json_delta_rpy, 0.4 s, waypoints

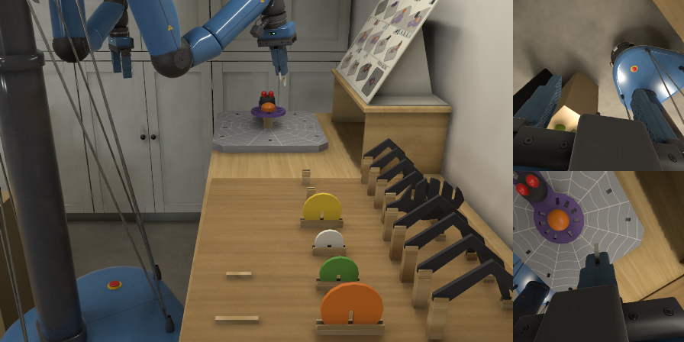R 517 -187 208, 21 1 -98, 56 -82 11, 5. L 270 420 126, 0 1 -100, 0 -100 -1, 94. Base. Camera -278 -1286 470, 50 77 -38, 84 -54 1

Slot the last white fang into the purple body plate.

{"right": {"position": {"x": 66.8, "y": 135.2, "z": 0.0}, "rotation": {"roll": -0.7, "pitch": 8.6, "yaw": 20.9}, "grip": 0.00}, "left": {"position": {"x": 0.1, "y": 0.3, "z": -0.2}}, "base": {"forward": 0.1, "left": 0.2, "turn_left": 0.0}}
